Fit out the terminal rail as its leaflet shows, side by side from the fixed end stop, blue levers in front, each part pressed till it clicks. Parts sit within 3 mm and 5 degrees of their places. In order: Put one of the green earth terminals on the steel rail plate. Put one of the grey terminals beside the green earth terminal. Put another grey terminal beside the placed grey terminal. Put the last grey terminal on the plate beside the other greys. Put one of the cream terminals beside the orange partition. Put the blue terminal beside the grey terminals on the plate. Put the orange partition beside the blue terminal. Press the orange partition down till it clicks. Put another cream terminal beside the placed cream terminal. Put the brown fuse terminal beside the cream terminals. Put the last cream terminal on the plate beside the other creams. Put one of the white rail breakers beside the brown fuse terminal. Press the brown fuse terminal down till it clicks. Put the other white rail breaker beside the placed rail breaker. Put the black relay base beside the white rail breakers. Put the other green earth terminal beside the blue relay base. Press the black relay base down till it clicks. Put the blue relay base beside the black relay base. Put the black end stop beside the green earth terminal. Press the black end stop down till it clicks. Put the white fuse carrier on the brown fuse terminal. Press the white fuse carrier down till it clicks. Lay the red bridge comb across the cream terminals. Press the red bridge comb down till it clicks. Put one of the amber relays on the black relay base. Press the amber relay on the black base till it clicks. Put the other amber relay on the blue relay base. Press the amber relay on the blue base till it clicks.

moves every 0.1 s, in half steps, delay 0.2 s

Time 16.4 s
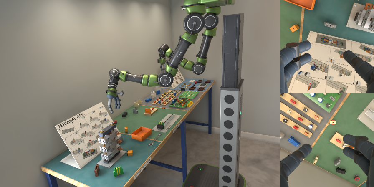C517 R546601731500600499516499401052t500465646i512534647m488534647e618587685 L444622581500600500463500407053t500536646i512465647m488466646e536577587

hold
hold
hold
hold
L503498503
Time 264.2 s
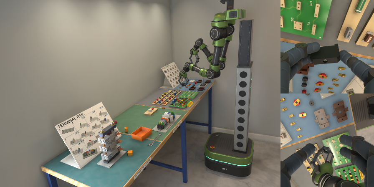C517 R646605850500600500570500429040t500471646i512528647m488528647e712616824 L609660824504598518404498529036t500527645i512480645m488468647e668617733

L445480367498438494500m500511498
L445482371499434494500t500495499i500498500m500510498
L445484371499432494500
L447486375500430496500t500494499m500512497
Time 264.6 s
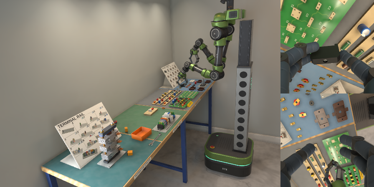C517 R646605850500600500570500429040t500471646i512528647m488528647e712616824 L600657801501598518400502496037t500528645i512478645m488468647e672617726

L447488375501430497500t500493499i500501500m500513498
L449490376501428497500m500513497
L449492376499428498500
L452494377500428500500m500510498
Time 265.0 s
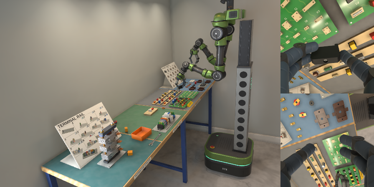C517 R646605850500600500570500429040t500471646i512528647m488528647e712616824 L592655783498598519408505462038t500528645i512477645m488469647e674617724

L455496378500426500500t500494498i500499500
L458498376498426501500m500509498
L460500376498426501500t500495499i500498500
L462500375499428503500t500494499i500499500m500511498
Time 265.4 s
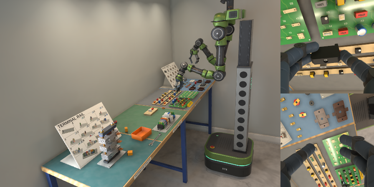C517 R646605850500600500570500429040t500471646i512528647m488528647e712616824 L583653760490598518435507425038t500528645i512478645m488469647e675617724

L464502374499428503500t500492498i500502499m500513497
L466502373497428503500t500490497i500503499m500514497
L470504374494428502500t500490498
L472504373494428502500i500502500
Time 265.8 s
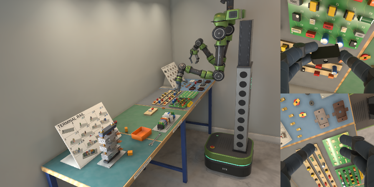C517 R646605850500600500570500429040t500471646i512528647m488528647e712616824 L577654741484598513466507406038t500528645i512477645m488469647e673617725

L473506370494430502500
L474506368494430502500t500491498m500512497
L474508368494432501500t500493499i500499501m500511498
L474508368494434501500t500494499i500498501m500510498
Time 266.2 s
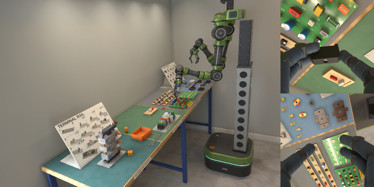C517 R646605850500600500570500429040t500471646i512528647m488528647e712616824 L572654720479598503507505400036t500528645i512480645m488469647e667617725

L471510367493436499500t500495499i500497501
L466510364493438499500t500496499m500509498
L459508368494442496500i500497500
L452506377497450493500t500496499
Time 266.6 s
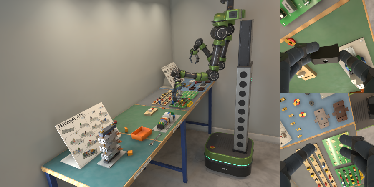C517 R646605850500600500570500429040t500471646i512528647m488528647e712616824 L567657694480598491548502412038t500528645i512478646m488469647e653615722

L452504397499460492500t500494499i500499500m500510498
L454500424501474493500t500492498i500503499m500512497
L467498453502484495500t500490497i500504499m500514497
hold
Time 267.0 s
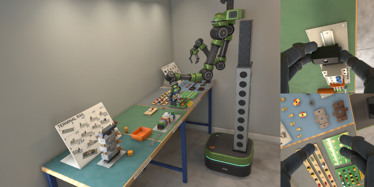C517 R646605850500600500570500429040t500471646i512528647m488528647e712616824 L559658674488598485571498429039t500529646i512476646m488469647e636609715

hold
L502496499t500492498m500512497
hold
hold
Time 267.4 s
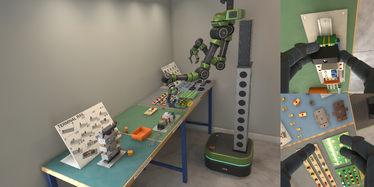C517 R646605850500600500570500429040t500471646i512528647m488528647e712616824 L556658670490599486574497433036t500527645i512479645m488469647e632607713

L501522497
L503546497
L503570497501500502500t500493499i500499500m500514497
L504578498
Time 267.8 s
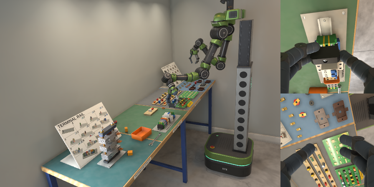C517 R646605850500600500570500429040t500471646i512528647m488528647e712616824 L556659670490598485574497433036t500527645i512479645m488468647e631607713

L501576497
L500564496
L500548496m500513497
L501532497
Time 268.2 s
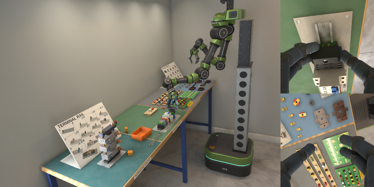C517 R646605850500600500570500429040t500471646i512528647m488528647e712616824 L556673669490598486574498433037t500528645i512479645m488469647e630606712

L502518499m500512498
Lm500511498
hold
hold
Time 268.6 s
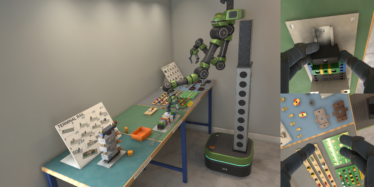C517 R646605850500600500570500429040t500471646i512528647m488528647e712616824 L555678668490598486574498433037t500528645i512479645m488469646e629606712

hold
L502500499t500497499m500506499
L502498499t500501500m500501500
Lt500502500i500498500m500499500
